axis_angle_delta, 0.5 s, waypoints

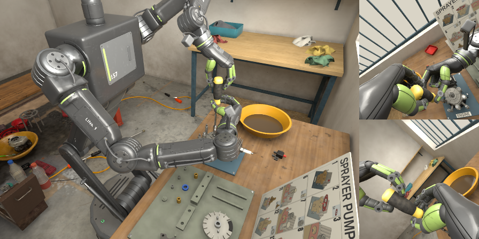R 448 79 1039, -80 60 -1, 60 80 0, 23, tips 15 27 125, 24 66 125, 6 64 126, -10 41 66, -22 39 59. L 444 77 1103, 0 0 -100, -99 -16 0, 26, tips 15 -24 125, 21 -66 125, 4 -64 126, -12 -62 122, -28 -69 110. Base. Camera 645 -598 1476, -37 71 -60, 89 45 -2

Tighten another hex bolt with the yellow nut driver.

right position: 0.0 0.0 0.0; gripper: 0.5; thumb: 0.2 1.6 -0.5; index: -0.1 -0.9 -0.2; middle: 0.0 -0.7 -0.4; ring: 0.0 0.0 -0.1; little: 0.1 0.0 0.0
left position: 0.0 0.0 0.0; gripper: 0.8; thumb: 0.3 -3.4 -1.2; index: 0.0 1.9 -0.6; middle: 0.0 0.9 -0.4; ring: 0.0 0.2 0.0; little: 0.1 0.9 -0.1
base: 0.0 0.0 0.0
